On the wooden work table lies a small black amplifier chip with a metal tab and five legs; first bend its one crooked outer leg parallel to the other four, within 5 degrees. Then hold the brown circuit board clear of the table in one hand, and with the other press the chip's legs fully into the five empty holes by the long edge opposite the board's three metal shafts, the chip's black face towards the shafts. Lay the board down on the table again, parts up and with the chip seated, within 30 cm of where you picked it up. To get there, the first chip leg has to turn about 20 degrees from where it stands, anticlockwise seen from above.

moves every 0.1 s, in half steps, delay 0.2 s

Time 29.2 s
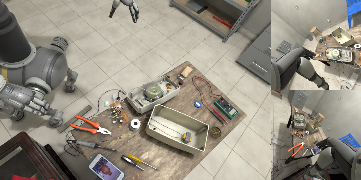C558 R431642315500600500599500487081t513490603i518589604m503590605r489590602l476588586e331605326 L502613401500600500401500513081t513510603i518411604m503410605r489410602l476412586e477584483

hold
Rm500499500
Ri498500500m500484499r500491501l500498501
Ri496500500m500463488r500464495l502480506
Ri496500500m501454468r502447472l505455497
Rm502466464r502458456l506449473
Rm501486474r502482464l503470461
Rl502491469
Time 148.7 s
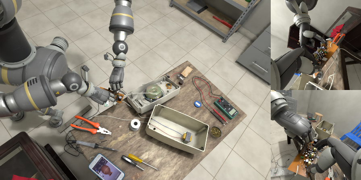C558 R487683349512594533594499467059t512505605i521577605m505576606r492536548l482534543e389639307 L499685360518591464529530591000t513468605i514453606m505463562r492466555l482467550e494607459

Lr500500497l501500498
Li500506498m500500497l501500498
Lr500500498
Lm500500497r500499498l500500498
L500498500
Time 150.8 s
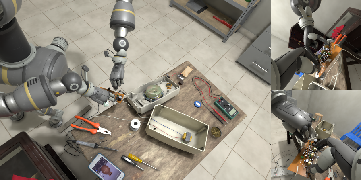C558 R487683349512594533594499467059t512505605i521577605m505575606r492536548l482534543e389639307 L500680361518591464529530591000t512466605i514454606m505462553r492464547l482465543e496602461

L498508499
L499512497
L499512497
L499510497
L499508497
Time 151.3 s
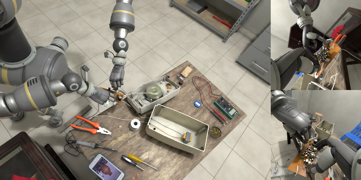C558 R487683349512594533594499467059t512505605i521577605m505575606r492536548l482534543e389639307 L500682360518591464529530591000t512466605i514454606m505462553r492464547l482465543e495604460

L501506498
hold
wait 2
L500502500
hold
L500502500
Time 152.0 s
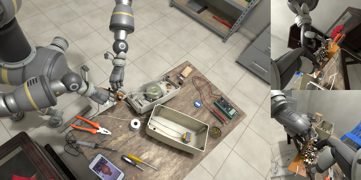C558 R487683349512594533594499467059t512505605i521577605m505575606r492536548l482534543e389639307 L500684360518591464529530591000t512466605i514454606m505462553r492464547l482465543e495606460

hold
L498502499
hold
hold
hold
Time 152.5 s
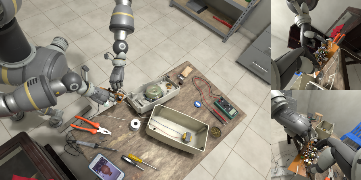C558 R487683349512594533594499467059t512505605i521577605m505576606r492536548l482534543e389639307 L499684360518591464529530591000t512466605i514454606m505462553r492464547l482465543e495606460

L500502500
hold
L500502500
hold
hold
hold
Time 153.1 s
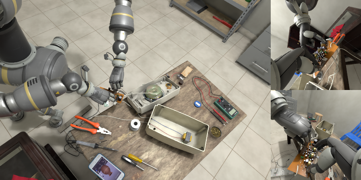C558 R487683349512594533594499467059t512505605i521577605m505576606r492536548l482534543e389639307 L499685360518591464529530591000t512466605i514454606m505462553r492464547l482465543e494607460

hold
L500502500
L499504497
L499504497
hold
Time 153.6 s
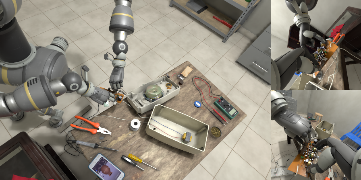C558 R487683349512594532594499467059t512505605i521577605m505576606r492536548l482534543e389639307 L499685359518591464529530591000t512466605i514454606m505462553r492464547l482465543e494607459

L500502500t503488496i502512495
hold
hold
hold
L500498500
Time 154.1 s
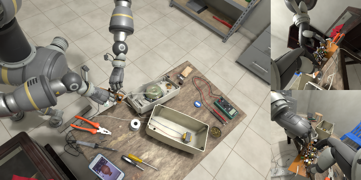C558 R487683349512594532594500467059t512505605i521577605m505576606r492536548l482534543e389639307 L499685359518591464529530591000t513466605i514454605m505462553r492464547l482465543e494607459

L499498502
L501496503
L501496503
hold
L499496502
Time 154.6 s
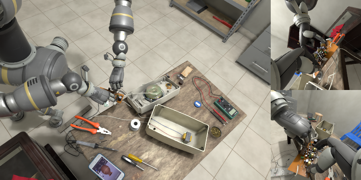C558 R487683349512594533594499467059t512505605i521577605m505576606r492536548l482534543e389639307 L499685360518591464529530591000t513466605i514454605m505462553r492464547l482465543e494607460

hold
hold
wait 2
L500498500
hold
L502496501
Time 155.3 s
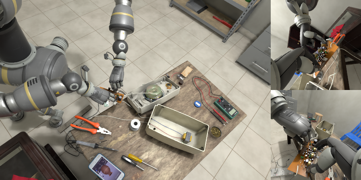C558 R487683349512594533594499467059t512505605i521577605m505575606r492536548l482534543e389639307 L499684360518591464529530591000t513466605i514454605m505462553r492464547l482465543e495606460

hold
hold
hold
L501502498
hold
L498502499
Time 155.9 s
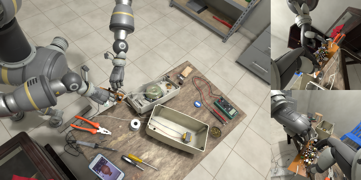C558 R487683349512594533594499467059t512505605i521577605m505576606r492536548l482534543e389639307 L500684360518591464529530591000t513466605i514454605m505462553r492464547l482465543e495606460

L498502499
hold
L500502500
hold
L500502500
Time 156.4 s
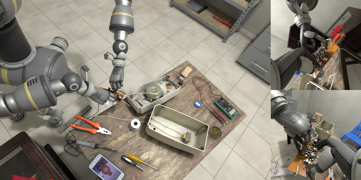C558 R487683349512594533594499467059t512505605i521577605m505576606r492536548l482534543e389639307 L500684360518591464529530591000t513466605i514454605m505462553r492464547l482465543e495606460

L500502500
L498502499
L500502500
L500502500
hold
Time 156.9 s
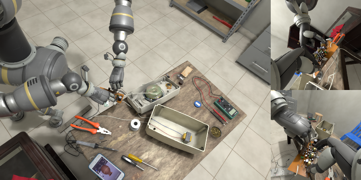C558 R487683349512594533594499467059t512505605i521577605m505576606r492536548l482534543e389639307 L499685360518591464529530591000t513466605i514454605m505462553r492464547l482465543e494607460

hold
hold
L501502498
hold
L498502499
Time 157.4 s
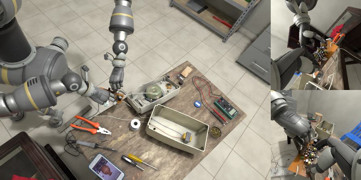C558 R487683349512594532594499467059t512505605i521577605m505576606r492536548l482534543e389639307 L499685360518591464529530591000t513466605i514454605m505462553r492464547l482465543e494607460

hold
hold
Lt501491497i501508497
Lt500497499i500503499
Lt500501500i500499500
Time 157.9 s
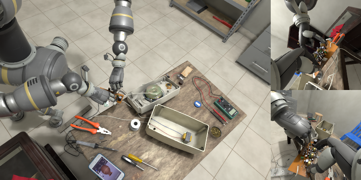C558 R487683349512594532594500467059t512505605i521577605m505576606r492536548l482534543e389639307 L499685360518591464529530591000t513466605i514454605m505462553r492464547l482465543e494607459

hold
Lt501501500i500499500
hold
Lt500503500i499497500
Lt500507499i499494499m500501502r500500501l500501502
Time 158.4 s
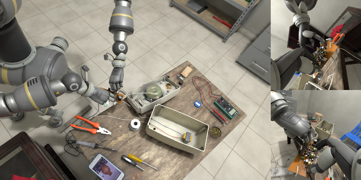C558 R487683349512594532594499467059t512505605i521577605m505576606r492536548l482534543e389639307 L499685360518591464529530591000t513468605i514452606m505462553r492464547l482465543e494607459

Lt500505500m500501503r500503503l501502503
Lt500503499i500497500m500501506r500502505l501502505
Li500500501m500500504r500501503
Lr500500502l500500503
Lm500500502r500500502
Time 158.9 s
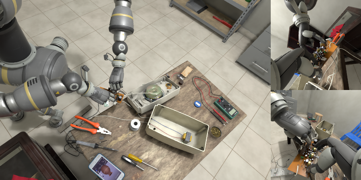C558 R487683349512594533594499467059t512505605i521577605m505576606r492536548l482534543e389639307 L499685360518591464529530591006t513474604i513447605m505463558r492466552l482467548e494607459

Lm500500502
Lm500500502r500500502l500500501
Lm500500502r500500502
L502494501
L501484503
L500472513m500500501
L498466523
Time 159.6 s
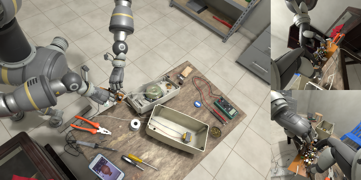C558 R487683349512594533594499467059t512505605i521577605m505576606r492536548l482534543e389639307 L499684360518591464529530591006t513474604i513448606m505463562r492466555l482467550e495606460

L497464531
L494468534
L496476528
L497484520
L498492510
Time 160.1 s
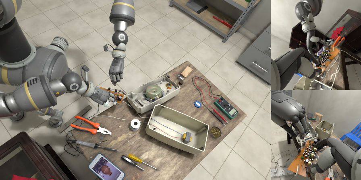C558 R487683349512594533594499467059t512505605i521577605m505576606r492536548l482534543e389639307 L498675367518591464529530591006t513474604i513448606m505464562r492466555l482467550e497598468

hold
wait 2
Lt499504501i500495501m500500503
Lt499515503i500483502m499498517
Lt500527501i504471500m498480535
Lt500530498i504472498m498453537
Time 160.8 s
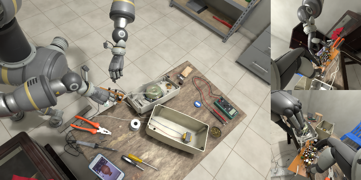C558 R487683349512594533594499467059t512505605i521577605m505576606r492536548l482534543e389639307 L498674369518591464529530591010t512476605i513444606m505464565r492466555l482467550e497597469

Lt501522497i505480497m501455523
Li504491498m502467506
Lm502486500
hold
Lt500496501i501500500m500501500
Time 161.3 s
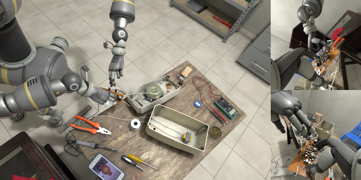C558 R487683349512594533594499467059t512505605i521577605m505576606r492536548l482534543e389639307 L498674369518591464529530591081t513509604i519412605m505414605r492466555l482467550e497597469

L499500502500504496500t500492501i500504501m500505500
L500500504498508489500t500489501i500507501m500508500
L502502507496512482500t499489500i500510500m500510500
L501504509495516473500t499489500i500510500m500511500
L499504508495518468500t500495500i500510500m500511500
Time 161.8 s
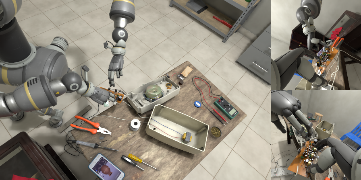C558 R487683349512594533594499467059t512505605i521577605m505576606r492536548l482534543e389639307 L499674369522590462534529589070t513500605i520417606m505418605r492466555l482467550e496598471

L500504511493520467500t500495500i500505500m500505500
L500504511493520467500t500496500i500505500m500505500
L500506511495520468500i500505500m500504500
L501506509495520468500t500496500i500502500m500503500
L503504510495520468500t500501500m500501500
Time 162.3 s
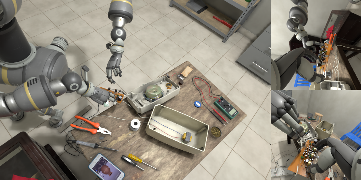C558 R487683349512594533594499467059t512505605i521577605m505576606r492536548l482534543e389639307 L499675371540578452557520580048t512490605i520429605m505430605r492466555l482467550e494603476

L502506511495518468500t500501500i500501500
L503504510493518467500t500501500
L500506511494520470500t500499500
L503506510494520470500
L503506510493518467500
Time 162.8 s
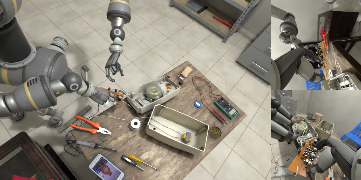C558 R487683349512594533594499467059t512505605i521577605m505576606r492536548l482534543e389639307 L500676374551561440574504567045t512490605i520432605m505432605r492466555l482467550e490610482

L502506511495518468500
L505504510495520468500
L505504510495520468500
L503506510495520468500
L503506510493518467500
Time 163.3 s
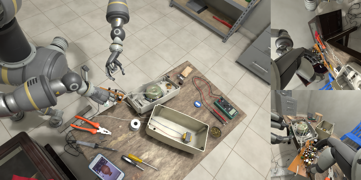C558 R487683349512594533594499467059t512505605i521577605m505576606r492536548l482534543e389639307 L501677376554542427584483552045t512489605i520432605m505432605r492466555l482467550e484617487

L504508508493518467500
L504508506495520468500
L504508501495520468500
L503510499495518468500
L501510496493518467500
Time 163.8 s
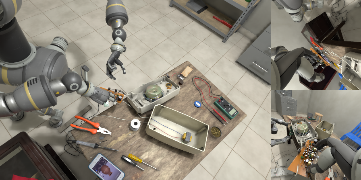C558 R487683349512594533594499467059t512505605i521577605m505576606r492536548l482534543e389639307 L502678378549521416583460538045t512489605i520432605m505432605r492466555l482467550e477625490

L501510496493520467500
L501512496495520468500
L504512495495518468500
L504510495495518468500
L502510494495520468500
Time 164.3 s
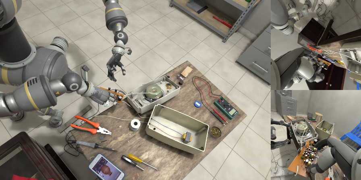C558 R487683349512594533594499467059t512505605i521577605m505576606r492536548l482534543e389639307 L502680377536503407573438527045t512489605i520432605m505432605r492466555l482467550e473632488

L504510495495520468500
L504512495495518468500
L504510495493518467500
L502510494495520468500
L504510495495520468500
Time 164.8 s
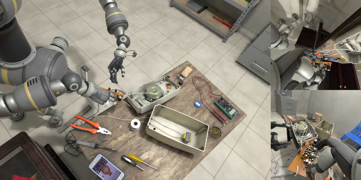C558 R487683349512594533594499467059t512505605i521577605m505576606r492536548l482534543e389639307 L502683375518490402556419519045t512489605i520432605m505432605r492466555l482467550e470636484

L505508493493520467500
L504510495495518468500
L504510495495518468500
L504510495495520468500
L503508493495520468500
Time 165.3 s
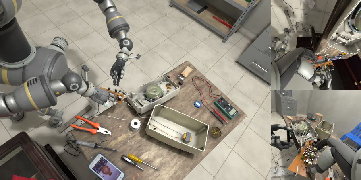C558 R487683349512594533594499467059t512505605i521577605m505576606r492536548l482534543e389639307 L503685374495482402532406515045t512489605i520432605m505432605r492466555l482467550e469639478

L502506488493516472500
L500508483496514477500
L496508477497510484500
L495504474499506491500
L493504478500502496500
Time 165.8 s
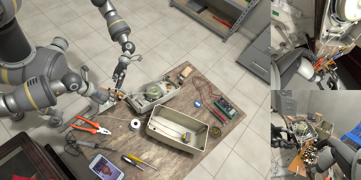C558 R487683349512594533594499467059t512505605i521577605m505576606r492536548l482534543e389639307 L502687371475482405510402517045t512489605i520432605m505432605r492466555l482467550e470640472

L496502483
L497502490
hold
hold
L500498496
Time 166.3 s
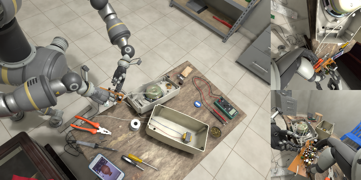C558 R487683349512594533594499467059t512505605i521577605m505576606r492536548l482534543e389639307 L501688366473482406507402517045t512489605i520432605m505432605r492466555l482467550e470641469

L497498490
L495498485
L496498483
L496496483
L497498486t500499500i500502500m500502500
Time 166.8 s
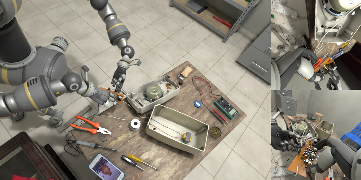C558 R487683349512594533594499467059t512505605i521577605m505576606r492536548l482534543e389639307 L500688363473482406507402517045t512489605i520432605m505432605r492466555l482467550e470641467

L497498490t500498500i500501500m500501500
Lt500494499i500503499m500503499r500500499l501500499
L499498497t500498500i500502500m500502500r500500501l501500500
Lt500496500i500502500m500503500r499500500
Lt500500501m500501500r500500501l500500501
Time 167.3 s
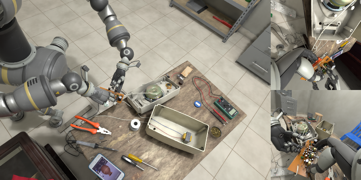C558 R487683349512594533594499467059t512505605i521577605m505576606r492536548l482534543e389639307 L500687361473482406507402517039t513485604i520435605m505434605r492466555l482467549e470641466

Lt500498500i500503500m500503500
Lt500496500r500500499l500500499
Lt500498500i500501500m500501500r499500500l500501500
Lt500498500i500501500m500501500r499500500l500500501
Lt500501500r500500501l500500501
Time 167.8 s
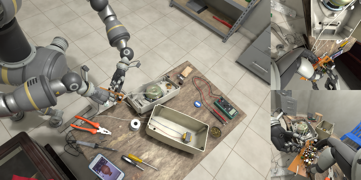C558 R487683349512594533594499467059t512505605i521577605m505576606r492536548l482534543e389639307 L500687361473482406507402517031t513482605i520438605m505438605r491466555l482467550e470641466

hold
Lt500498500i500501500m500501500
Lt500495500i500504500m500505500
Lt500495500i500505500
Lt500495500m500505500
Lt500500499i500505500m500505500
Lt500498499i500501500m500501500
Lt500493498i500501499m500501499r500500498l500500499
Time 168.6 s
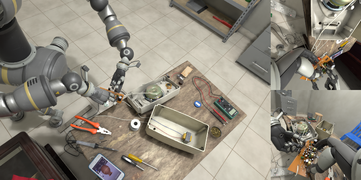C558 R487683349512594532594499467059t512505605i521577605m505576606r492536548l482534543e389639307 L500687361473482406507402517023t513479605i520443605m505443605r492466556l482467550e470641466

Lt501491498m500501499l501500498
Li500502500m500502499r500500497
Lt500495499i500503500m500503499l501500498
Lr500500498l500500498
Lr500500498l500500498
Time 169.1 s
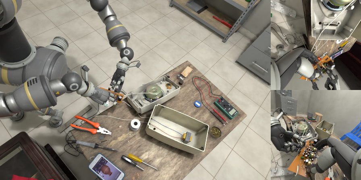C558 R487683349512594532594499467059t512505605i521577605m505576606r492536548l482534543e389639307 L500687361473482406507402517021t513477604i520443605m505443605r492466553l483467548e470641466

Lt501495499r500500498
Lr500499498l500499498
hold
Lr500499499
Lr500499499
hold
hold
hold
hold
hold
hold
hold
hold
hold
hold
Li499503499
hold
hold
hold
hold
hold
hold
hold
hold
hold
hold
hold
hold
hold
hold
Lt500495499
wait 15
Lt500496499i500502499m500502499
Lt500499500i500501500m500501500
Lt500501500i500499500m500499500
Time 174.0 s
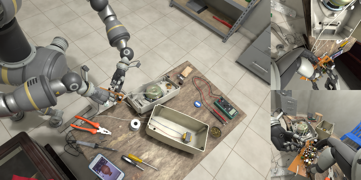C558 R487683349512594533594499467059t512505605i521577605m505576606r492536548l482534543e389639307 L500687361473482406507402517021t513478604i520444605m505444605r492465549l482466545e470641466

hold
Lt500501500i500499500m500499500
Li500499500m500498500
Lt500503500i500497500m500496500
Lt500506500i500493500m500493500r500500502l500500501
